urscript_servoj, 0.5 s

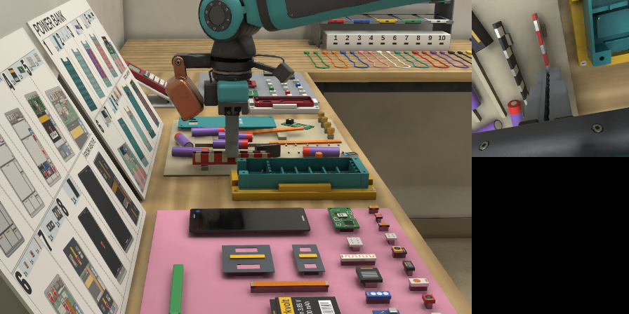R joints 19 21 83 0 76 -32, 821 -261 860, 0 0 -100, -23 97 0, 2. Camera 605 818 1208, 18 -93 -31, -98 -19 1
servoj([0.3296, 0.3706, 1.4456, -0.0035, 1.3218, -0.5647])
rq_move(251)

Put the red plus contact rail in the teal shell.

servoj([0.3410, 0.2730, 1.4570, -0.0032, 1.4082, -0.5764])
rq_move(255)
